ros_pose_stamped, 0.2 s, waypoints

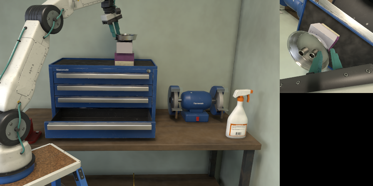R 377 -711 494, 0 -34 -94, -1 94 -34, 24. Camera -684 276 549, 64 -72 -27, -75 -67 2
pose: {position: {x: 0.3770, y: -0.7114, z: 0.4939}, orientation: {x: 0.003, y: -0.985, z: 0.172, w: 0.001}}
gripper: {position: 0.0235}

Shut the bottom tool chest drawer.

pose: {position: {x: 0.3701, y: -0.6986, z: 0.5201}, orientation: {x: -0.005, y: -0.985, z: 0.170, w: -0.004}}
